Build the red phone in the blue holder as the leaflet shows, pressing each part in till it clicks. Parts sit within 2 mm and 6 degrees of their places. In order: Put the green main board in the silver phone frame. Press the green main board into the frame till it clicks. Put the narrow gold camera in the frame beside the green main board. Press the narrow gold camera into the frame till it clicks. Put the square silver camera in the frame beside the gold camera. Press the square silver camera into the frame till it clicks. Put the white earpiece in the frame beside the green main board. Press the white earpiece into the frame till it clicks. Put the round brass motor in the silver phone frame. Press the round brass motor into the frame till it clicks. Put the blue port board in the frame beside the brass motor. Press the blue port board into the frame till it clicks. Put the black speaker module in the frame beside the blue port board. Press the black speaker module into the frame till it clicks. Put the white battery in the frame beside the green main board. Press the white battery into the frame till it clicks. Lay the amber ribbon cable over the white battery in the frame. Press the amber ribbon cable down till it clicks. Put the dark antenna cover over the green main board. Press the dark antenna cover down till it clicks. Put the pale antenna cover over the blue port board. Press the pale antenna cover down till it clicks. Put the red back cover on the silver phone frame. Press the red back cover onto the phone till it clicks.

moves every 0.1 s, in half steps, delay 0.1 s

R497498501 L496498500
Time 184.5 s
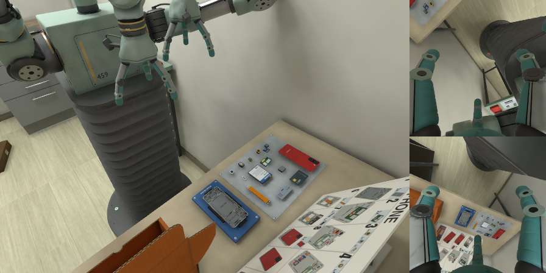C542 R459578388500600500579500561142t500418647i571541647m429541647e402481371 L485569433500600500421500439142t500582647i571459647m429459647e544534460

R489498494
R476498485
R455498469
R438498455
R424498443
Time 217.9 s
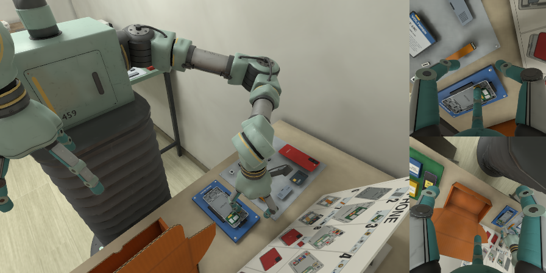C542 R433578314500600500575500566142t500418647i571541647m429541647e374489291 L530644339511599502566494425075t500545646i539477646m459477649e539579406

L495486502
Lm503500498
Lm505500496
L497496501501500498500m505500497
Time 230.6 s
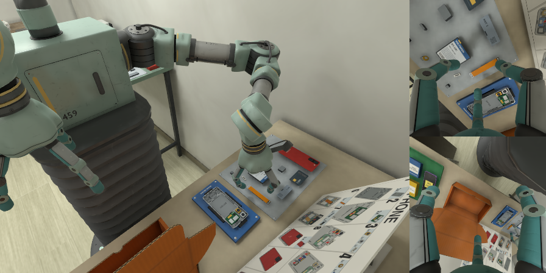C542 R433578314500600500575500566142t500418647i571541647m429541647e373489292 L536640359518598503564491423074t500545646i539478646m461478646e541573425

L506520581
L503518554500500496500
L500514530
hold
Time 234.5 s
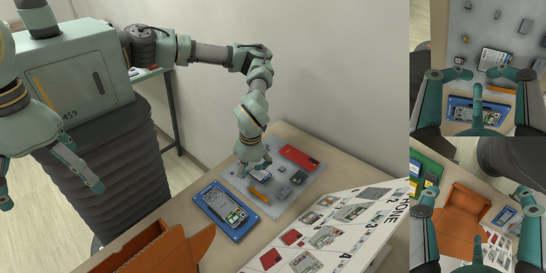C542 R433578314500600500575500566142t500418647i571541647m429541647e374489292 L531644370505599510600494504023t500523633i515492633m484491633e539581433

L491502488490412501500t500493496i489506493m511507493
L490502490490412501500t500497500i499500500m502501500
L490502490491412500500t500496501
L489502492491412500500t500497502
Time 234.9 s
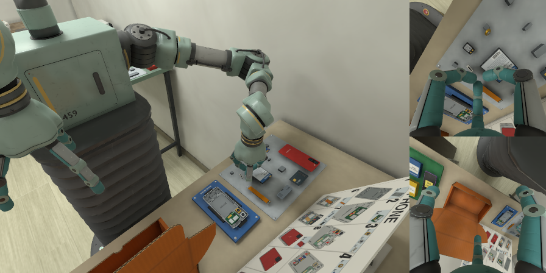C542 R433578314500600500575500566142t500418647i571541647m429541647e374489292 L529645368500600506586497552014t500518632i511493631m489493632e538586434

L490502490490412497500t500492496i490506493m510506493
L489502492490416497500t500498500i501500500m499500500
L492500493493440496500t500501501i503499502
L495500497496466498500
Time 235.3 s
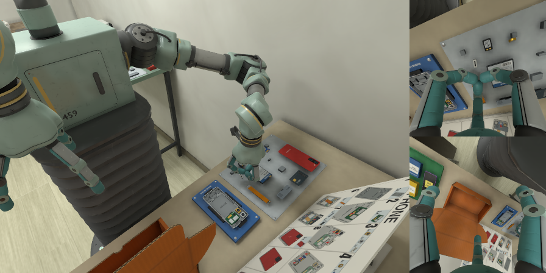C542 R433578314500600500575500566142t500418647i571541647m429541647e374489292 L528646366500600501553500585010t500514632i511494631m490494631e536590435

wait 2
L497496501
hold
L495502504500502500500
L490512510500506500500
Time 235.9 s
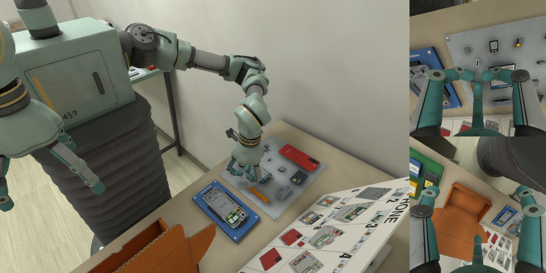C542 R433578314500600500575500566142t500418647i571541647m429541647e374489292 L528646366500600500548500588014t500515632i513493633m487493632e536591435

L488522514
L489524512500506500500
L493524508
L496522503
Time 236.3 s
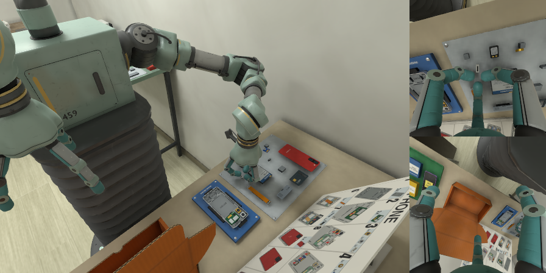C542 R433578314500600500575500566142t500418647i571541647m429541647e374489292 L527649367500600500550500586014t500515632i513493633m487493632e535592437

L497516501
L497508501
hold
L497498501
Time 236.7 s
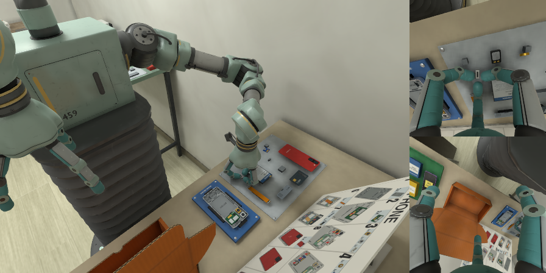C542 R433578314500600500575500566142t500418647i571541647m429541647e374489292 L527653368500600500551500586014t500515632i513493633m487493632e534594438

hold
hold
Lt500495500i496502500m504502500
hold
Lt500495500i495502500m504502500
